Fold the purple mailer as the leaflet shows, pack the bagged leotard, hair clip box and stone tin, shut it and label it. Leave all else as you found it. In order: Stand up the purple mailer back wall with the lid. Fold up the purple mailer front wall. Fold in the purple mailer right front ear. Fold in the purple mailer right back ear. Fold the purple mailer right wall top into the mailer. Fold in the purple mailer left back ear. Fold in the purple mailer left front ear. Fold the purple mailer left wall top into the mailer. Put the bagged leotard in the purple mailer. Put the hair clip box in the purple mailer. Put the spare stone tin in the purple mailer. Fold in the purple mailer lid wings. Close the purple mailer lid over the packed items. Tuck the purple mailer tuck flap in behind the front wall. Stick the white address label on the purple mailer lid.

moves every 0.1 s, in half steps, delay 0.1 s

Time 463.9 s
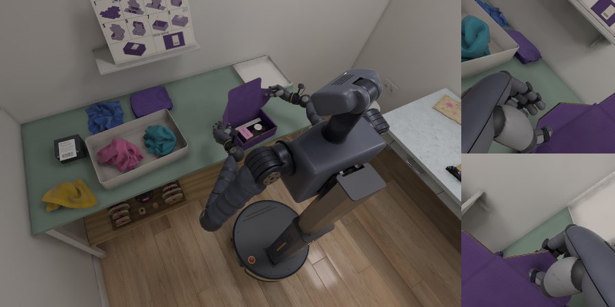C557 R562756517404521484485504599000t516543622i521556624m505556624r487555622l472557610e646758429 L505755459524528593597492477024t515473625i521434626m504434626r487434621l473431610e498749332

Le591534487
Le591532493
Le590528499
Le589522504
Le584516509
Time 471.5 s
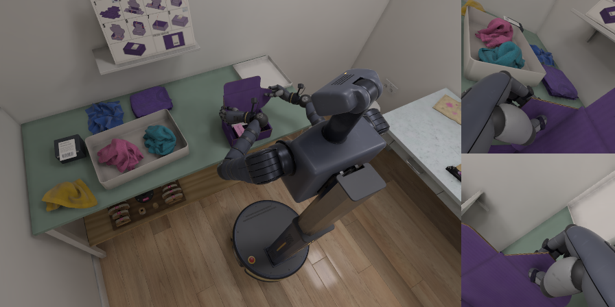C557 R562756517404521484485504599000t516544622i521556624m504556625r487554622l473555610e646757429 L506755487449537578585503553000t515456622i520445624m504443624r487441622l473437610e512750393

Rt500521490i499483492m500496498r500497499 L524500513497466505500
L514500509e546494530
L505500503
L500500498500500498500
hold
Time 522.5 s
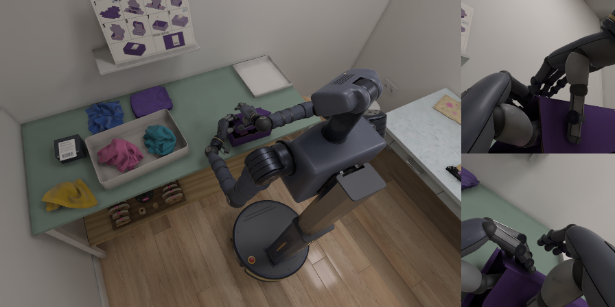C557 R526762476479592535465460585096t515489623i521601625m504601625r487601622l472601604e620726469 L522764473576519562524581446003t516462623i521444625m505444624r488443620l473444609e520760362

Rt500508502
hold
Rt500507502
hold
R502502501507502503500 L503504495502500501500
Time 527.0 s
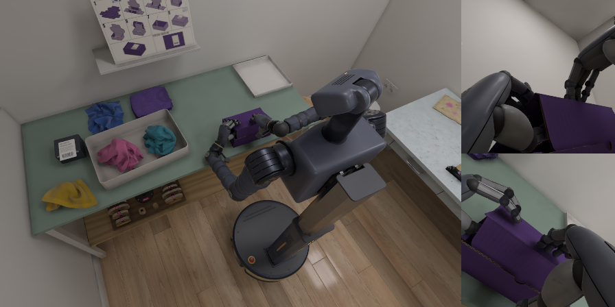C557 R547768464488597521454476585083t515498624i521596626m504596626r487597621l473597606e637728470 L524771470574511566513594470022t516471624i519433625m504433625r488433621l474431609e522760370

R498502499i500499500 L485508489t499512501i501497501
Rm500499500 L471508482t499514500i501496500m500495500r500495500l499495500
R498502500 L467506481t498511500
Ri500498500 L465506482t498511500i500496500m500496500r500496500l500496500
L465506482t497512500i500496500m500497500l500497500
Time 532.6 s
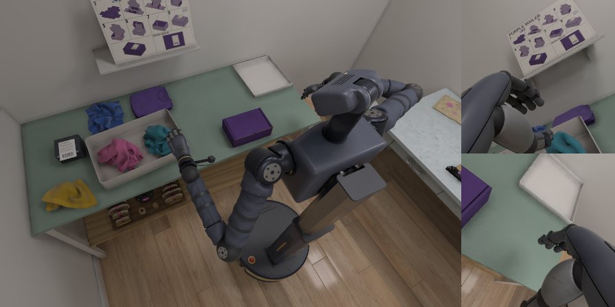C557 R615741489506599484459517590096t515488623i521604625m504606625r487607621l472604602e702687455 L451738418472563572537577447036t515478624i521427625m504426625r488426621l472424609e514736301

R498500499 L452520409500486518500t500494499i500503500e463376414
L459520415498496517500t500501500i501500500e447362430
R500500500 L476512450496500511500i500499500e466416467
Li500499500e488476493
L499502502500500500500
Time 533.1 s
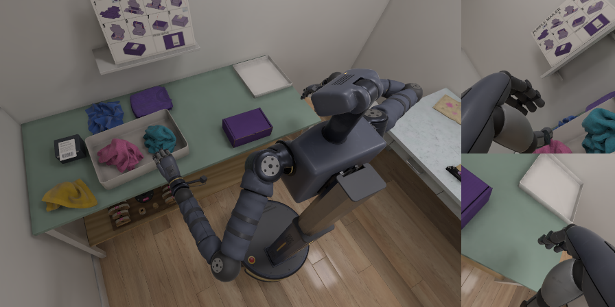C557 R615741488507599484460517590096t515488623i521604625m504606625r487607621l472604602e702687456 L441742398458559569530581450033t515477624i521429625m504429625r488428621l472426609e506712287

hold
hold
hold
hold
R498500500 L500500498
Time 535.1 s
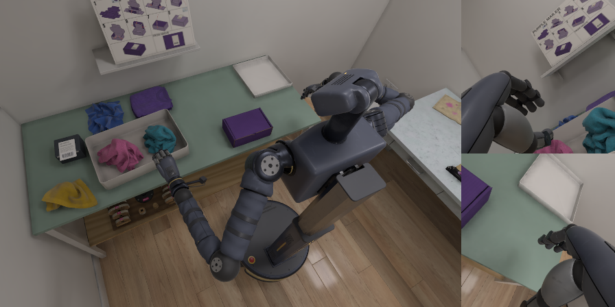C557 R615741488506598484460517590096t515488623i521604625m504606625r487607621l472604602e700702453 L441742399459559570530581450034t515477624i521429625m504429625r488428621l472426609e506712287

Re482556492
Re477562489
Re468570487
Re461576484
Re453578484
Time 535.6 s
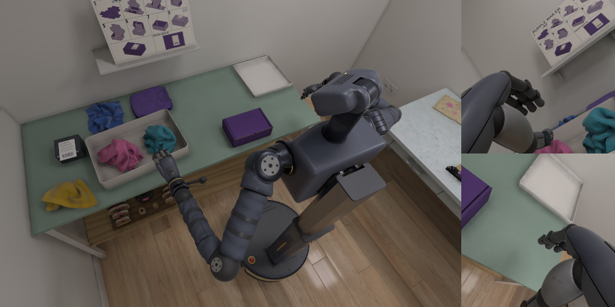C557 R615741488506599484460517590096t515488623i521604625m504606625r487607621l472604602e693720450 L441742399459559569530581450034t515477624i521429625m504429625r488428621l472426609e506712287

Re447578484
Re439574484
R498500500e434570483
Re428564482
R500500500e439548486
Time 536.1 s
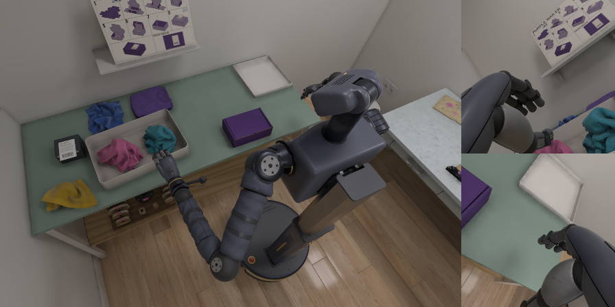C557 R615741489506598484460517590096t515488623i521604625m504606625r487607621l472604602e677740444 L441742399459559569530581450034t515477624i521429625m504429625r488428621l472426609e506712287

Re470522493
hold
hold
hold
B500500499
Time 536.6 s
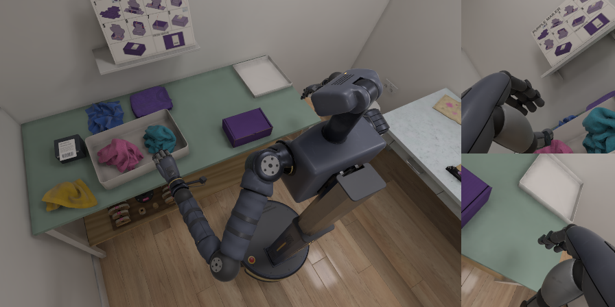C557 R615741488506598484460517590096t515488623i521604625m504606625r487607621l472604602e673742443 L441742399459559569530581450034t515477624i521429625m504429625r488428621l472426609e506712287

B500500494
B500500487
B500500480
B500500474
R502500501 L502500501 B500500468
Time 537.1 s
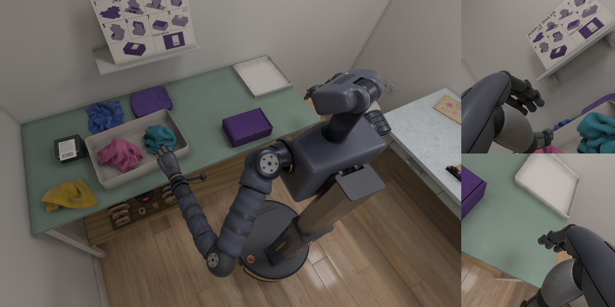C557 R622741487506598484464517592096t515488623i521604625m504606625r487607621l472604602e677742439 L443742407462559572528581448034t515477624i521429625m504429625r488428621l472426609e502712292

R502500500 B500500462
L500500502 B500500456
B500500451
R502500500 B500500446
B500500441
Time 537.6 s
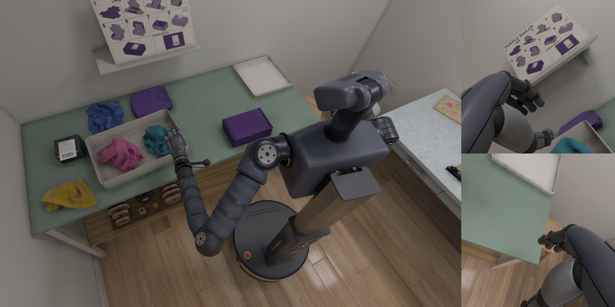C557 R643741480503598483481517597096t515488623i521604625m504606625r487607621l472604602e689742424 L453742432475559577518581444034t515477624i521429625m504429625r488428621l472426609e491712309

B500500436
L502498501 B500500432
B500500429
B500500426
R502500500 L500500500 B500500423
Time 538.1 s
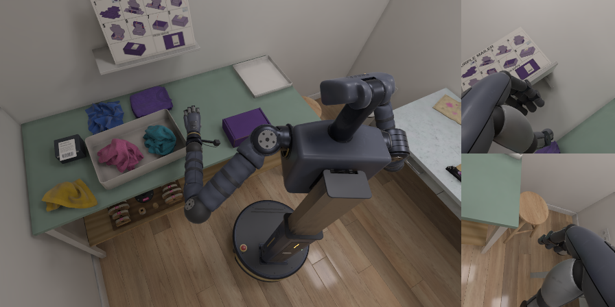C557 R671741464498598483506517598096t515488623i521604625m504606625r487607621l472604602e701742397 L475742467496559581503581441034t515477624i521429625m504429625r488428621l472426609e480713337

B500500420
B500500417
B500500416
B500500415
B500500415
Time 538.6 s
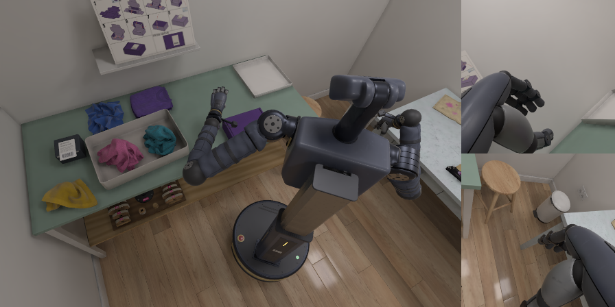C557 R698741435493598484536517592096t515488623i521604625m504606625r487607621l472604602e706742362 L512742498521559578485581443034t515477624i521429625m504429625r488428621l472426609e477713373

B500500414
B500500415
B500500416
B500500418
B500500419
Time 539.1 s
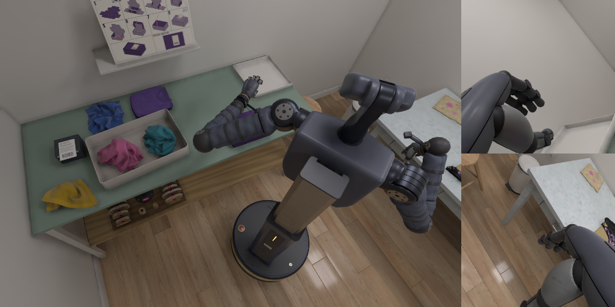C557 R715741399488598487563517576096t515488623i521604625m504606625r487607621l472604602e699742327 L558742517544559568468581451034t515477624i521429625m504429625r488428621l472426609e486713410

B500500422
B500500425
B500500428
B500500432
B500500436
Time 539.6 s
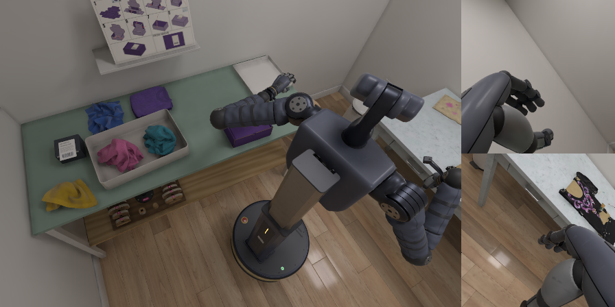C557 R720741364485598491582517555096t515488623i521604625m504606625r487607621l472604602e685742299 L602742521561559553455581462034t515477624i521429625m504429625r488428621l472426609e503713438

B500500441
L498500500 B500500445
R500500502 B500500451
B500500456
B500500462
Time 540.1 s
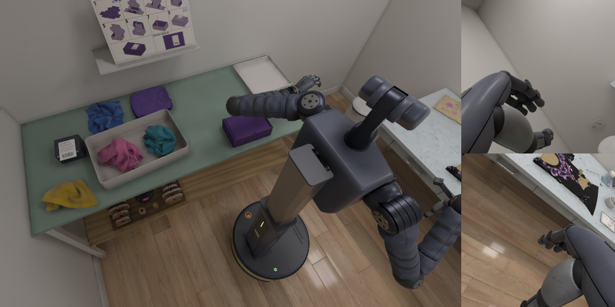C557 R717741337484598494592517536096t515488623i521604625m504606625r487607621l472604602e670742283 L635742515571559538448581472034t515477624i521429625m504429625r488428621l472426609e519713454

L498500500 B500500468
B500500474
B500500480
B500500486
R500500502 L498500500 B500500493
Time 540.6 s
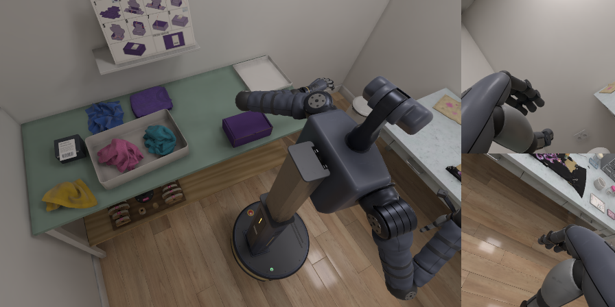C557 R714741327483598496594517529096t515488623i521604625m504606625r487607621l472604602e662742276 L647742512574559532446581476034t515477624i521429625m504429625r488428621l472426609e528712461

hold
hold
hold
B498500500
B493500500
B486500500
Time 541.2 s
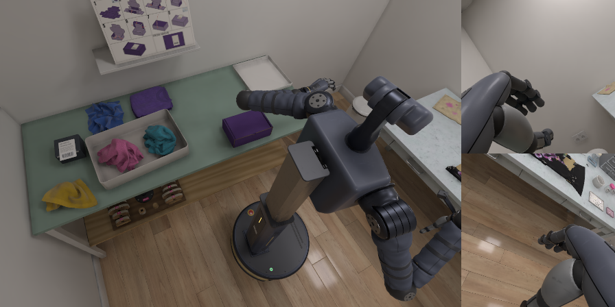C557 R714741327483598496594517529096t515488623i521604625m504606625r487607621l472604602e661742275 L647742512574559532446581476034t515477624i521429625m504429625r488428621l472426609e527712461

B478500500
B470500500
B463500500
B457500500
B451500500
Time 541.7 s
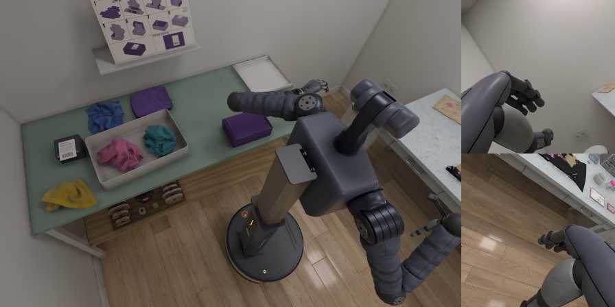C557 R699741323483598496594517529096t515488623i521604625m504606625r487607621l472604602e645742270 L632742507574559532446581476034t515477624i521429625m504429625r488428621l472426609e510712456

B445500500
B441500501
B437500501
B433500500
B431500500
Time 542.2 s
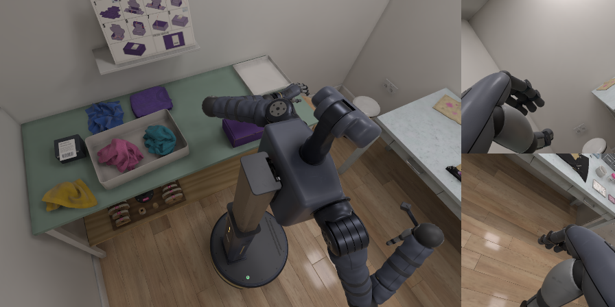C557 R669741313483598496594517529096t515488623i521604625m504606625r487607621l472604602e613742261 L602742498574559532446581476034t515477624i521429625m504429625r488428621l472426609e479712446

B429500500
B428500501
B428500501
B429500500
B431500500
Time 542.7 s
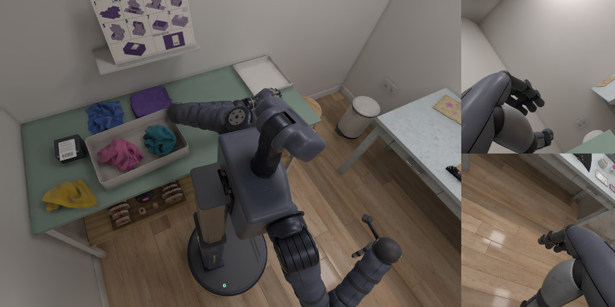C557 R632741302483598496594517529096t515488623i521604625m504606625r487607621l472604602e576742249 L564741486574559533446581476034t515477624i521429625m504429625r488428621l472426609e442712434

B433500500
B437500501
B441500500
B445500500
B450500500
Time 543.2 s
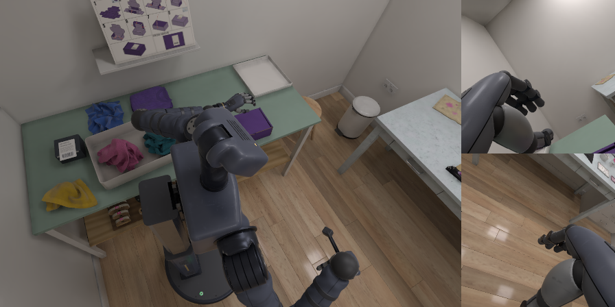C557 R599741291483599496594517529096t515488623i521604625m504606625r487607621l472604602e544742239 L531741475574559533446581476034t515477624i521429625m504429625r488428621l472426609e410712424

B456500501
B463500500
B470500500
B477500500
B484500500
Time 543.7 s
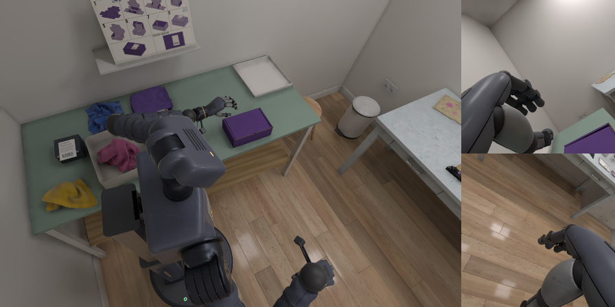C557 R579741285483599496594517529096t515488623i521604625m504606625r487607621l472604602e526742233 L511741469574559533446581476034t515477624i521429625m504429625r488428621l472426609e391712418

B492500500
B498500503
B501500510
B501500520
L498500500 B500500530
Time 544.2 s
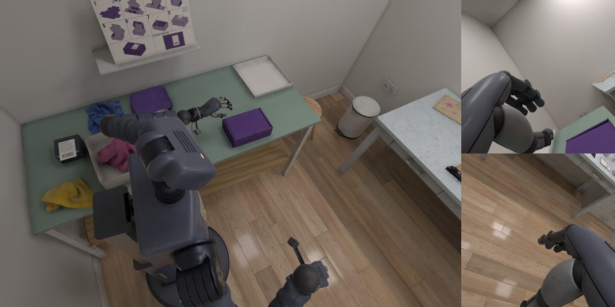C557 R577741287483598495593517531096t515488623i521604625m504606625r487607621l472604602e527742235 L506742469573559534447581475034t515477624i521429625m504429625r488428621l472426609e387712416

B500500539
R499498502 B500500547
L498500500 B500500555
B500500562
B500500568
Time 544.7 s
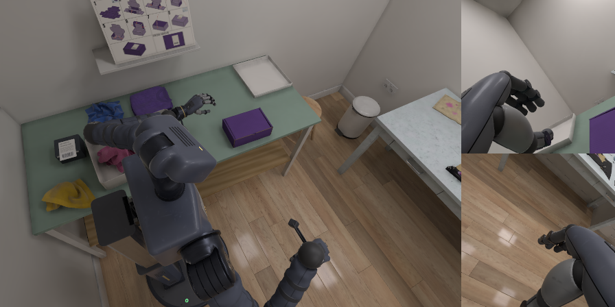C557 R581741308484598493587517546096t515488623i521604625m504606625r487607621l472604602e542742250 L479742476566559546452581466034t515477624i521429625m504429625r488428621l472426609e370712401

L498500500 B500500573
B500500576
R498500500 L498500500 B500500579
B500500581
B500500581
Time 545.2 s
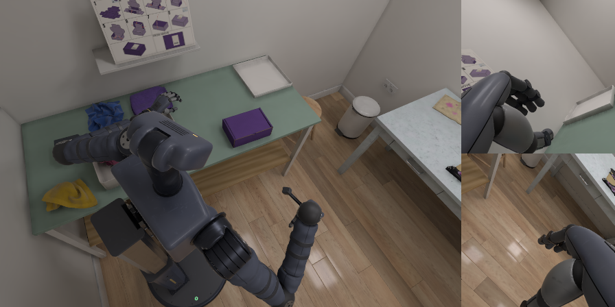C557 R580741344487598488570517569096t515488623i521604625m504606625r487607621l472604602e559742277 L435742476551559563463581454034t515477624i521429625m504429625r488428621l472426609e351711373

B500500580
B500500578
B500500575
B500500570
B500500564
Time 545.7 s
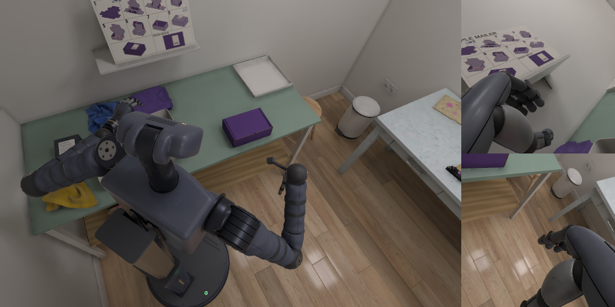C557 R568741379491598485547517586096t515488623i521604625m504606625r487607621l472604602e567742309 L390742463531559575478581445034t515477624i521429625m504429625r488428621l472426609e340711341

B500500557
B500500550
L502500500 B500500542
L502500501 B500500533
R501500498 L502498501 B500500523
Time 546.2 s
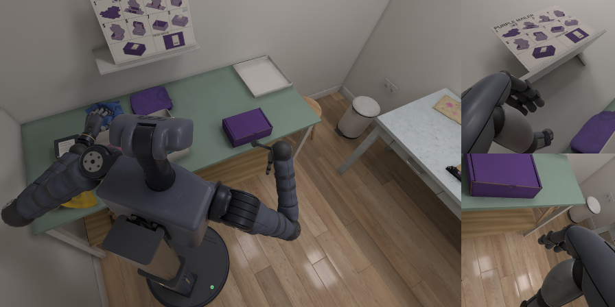C557 R554741400494598484530517594096t515488623i521604625m504606625r487607621l472604602e568742329 L364742448516559579489581442034t515477624i521429625m504429625r488428621l472426609e339712320

B500500514
R503500497 L502500501
L502500501
hold
hold
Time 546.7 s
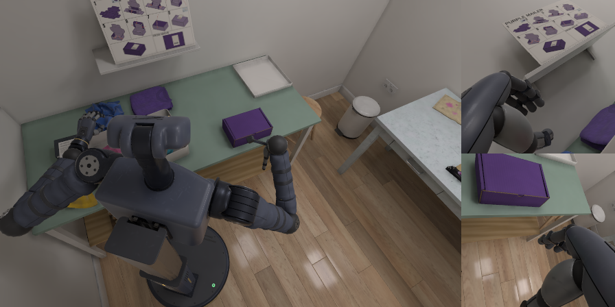C557 R552741403495598483526517595096t515488623i521604625m504606625r487607621l472604602e567742331 L360741445513559580491581442034t515477624i521429625m504429625r488428621l472426609e339712317

hold
L472504468500492500500e518496465
L446508435500484500500e537490430
L436508419500482500500e547488421
L436508419500482500500e560500424
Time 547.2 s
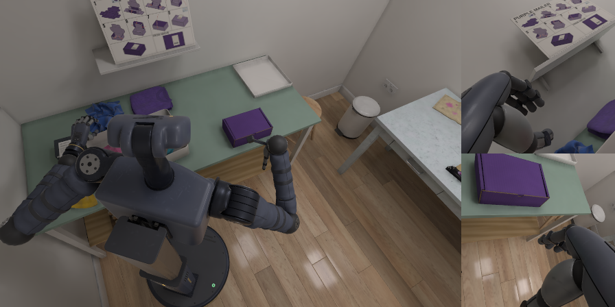C557 R552741402495598483526517595096t515488623i521604625m504606625r487607621l472604602e567742331 L351743434505559581496581441034t515477624i521429625m504429625r488428621l472426609e345710306

L435512423500482500500e571512428
L435512425500480500500e574516439
L435512425500480500500e570514449
L437510422500482500500e564510458
L437510422500482500500e558508466
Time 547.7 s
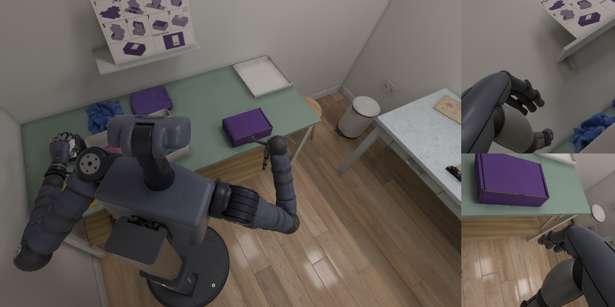C557 R552741402495598483526517595096t515488623i521604625m504606625r487607621l472604602e567742331 L333746413491559580507581442034t515477624i521429625m504429625r488428621l472426609e364713290

L437514426500482500500e549508474
L449532442500486500500e538520489
L463552464500490500500
L478576485500494500500
L492588500
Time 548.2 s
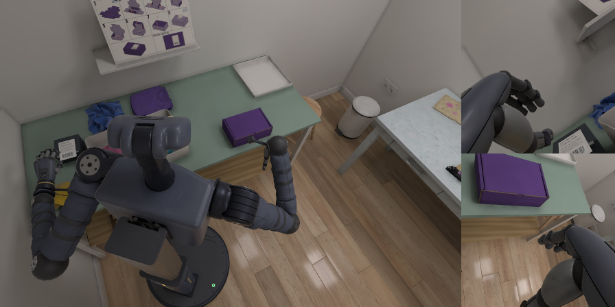C557 R552741402495598484526517595096t515488623i521604625m504606625r487607621l472604602e567742331 L320757399482559579514581443034t515477624i521429625m504429625r488428621l472426609e373720289

L499558504
L501520504
hold
hold
hold
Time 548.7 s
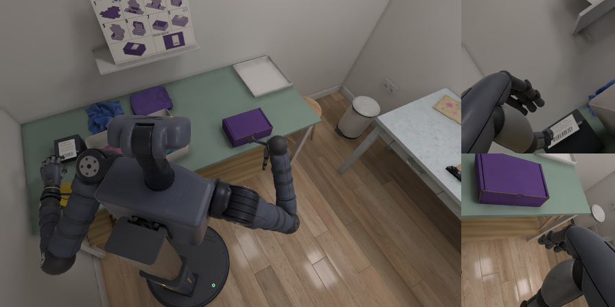C557 R552741402495598484526517595096t515488623i521604625m504606625r487607621l472604602e567742331 L320765400482559579514581443034t515478624i521429625m504429625r488428621l472426609e374724291

hold
L493540512498498500500
L486578528
L478586546498498499500
L474570557
L476542553
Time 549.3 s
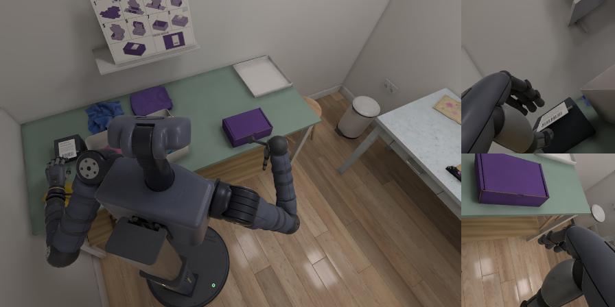C557 R552741402495598484526517595096t515488623i521604625m504606625r487607621l472604602e567742331 L317779407481560578515580442034t515478624i521429625m504429625r488428621l472426609e370735303

L481516541
L484502535
L487498532
L491500521
hold
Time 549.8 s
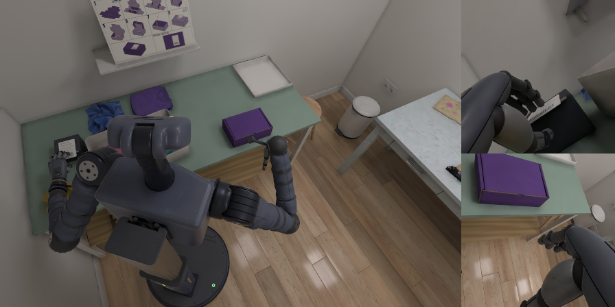C557 R552741402495598484526517595096t515488623i521604625m504606625r487607621l472604602e567742331 L312783418481560578515580442034t515478624i521429625m504429625r488428621l472426609e365738312

hold
Lt500496500i500504500m500504500r499503500l500505500
Lt500495500m500505500r499504500l500506500
Lt500495500i500504500m500505500r500504500l500505500
Lt500496500i500504500m500505500r500504500l500505500
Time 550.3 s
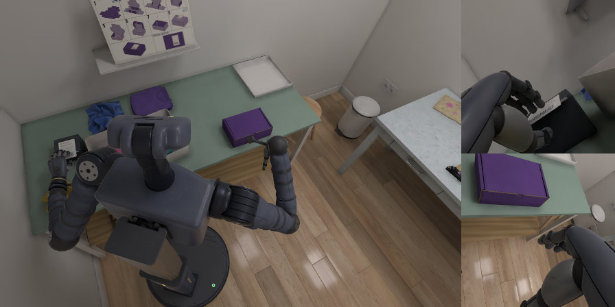C557 R552741402495598484526517595096t515488623i521604625m504606625r487607621l472604602e567742331 L312783418481560578515580442026t515474624i521432625m504433625r487432621l472431609e365738312

Lt500496500i500504500m500505500r500504500l500505500
Lt500496500i500505500m500505500r500504500l500505500
Lt500496500i500505500m500505500r500504500l501505500
Lt500496500i500505500m500505500r500504500l501505500
Lt500496500i500505500m499500500r500504500l500505500
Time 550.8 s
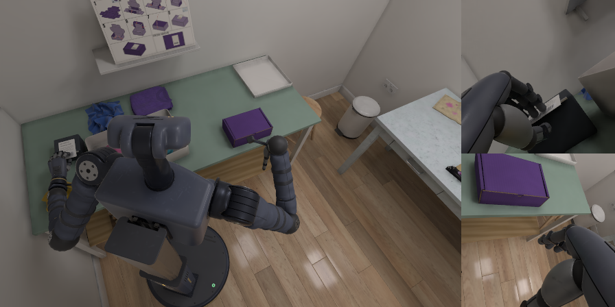C557 R552741402495598484526517595096t515488623i521604625m504606625r487607621l472604602e567742331 L312783418481560578515580442013t515468624i521439625m504440626r487438621l472439609e365738312

Lt500496500i500505500m500499500r500504500l500505500
Lt500496500i500502500r500504500l500505500
Lt499496500i500500499r500504500l500504500
Lt499496500i500500499r500505500
Lt500495500r500505500
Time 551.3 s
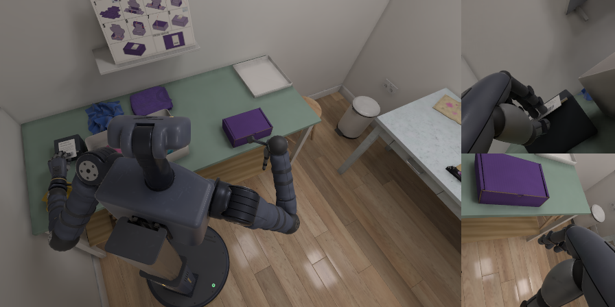C557 R552741402495598484526517595096t515488623i521604625m504606625r487607621l472604602e567742331 L312783418481560578515580442006t515462624i521441626m504439626r487444621l472446609e365738312

Lt500498499m500501499r500501500l500498500
Lt501493497i500504499m500503499r501503499
Ll500498500
Lr500502499
Lr500502499
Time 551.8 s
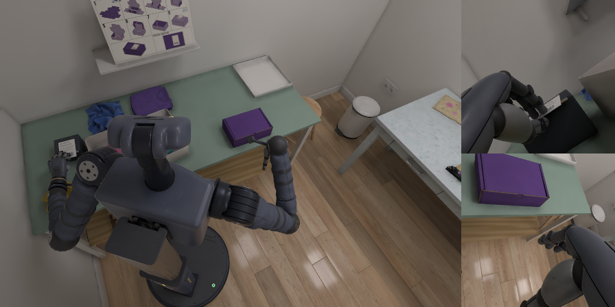C557 R552741402495598484526517595096t515488623i521604625m504606625r487607621l472604602e567742331 L312783418480560578514580442003t515460624i521442625m504441625r487444622l472445609e365738311

hold
Lt501494498
Lt501493498i499504499m500502499
Lt501492497i499505498
L500500500t501491497m500503499
